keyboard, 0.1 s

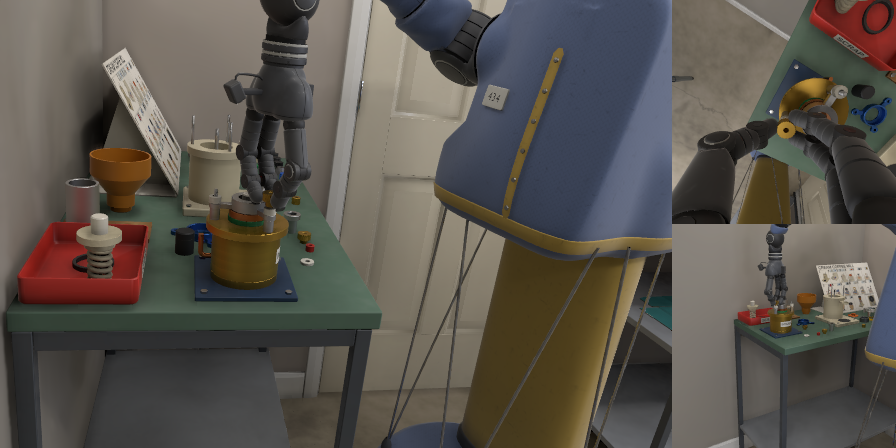R -61 239 791, 0 100 1, -63 0 78, 12, tips 0 -18 176, 15 15 178, -15 17 178. Camera 400, 4 33 94, 99 -13 0

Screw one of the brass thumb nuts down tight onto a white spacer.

> a1 e10 x11
